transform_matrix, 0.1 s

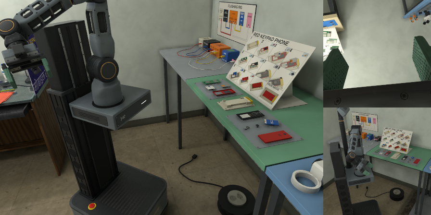R 101 -340 320, 72 -33 -61, 48 87 10, 94. Base. Camera 788 -693 540, -46 75 -48, 86 50 -6
matrix: -0.502 0.476 0.723 0.101 0.361 0.874 -0.325 -0.340 -0.786 0.098 -0.610 0.320; gripper: 0.094
base: 0.000 0.000 0.000

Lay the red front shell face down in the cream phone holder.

matrix: -0.504 0.476 0.721 0.104 0.361 0.874 -0.325 -0.340 -0.785 0.096 -0.612 0.320
base: 0.029 0.000 0.001
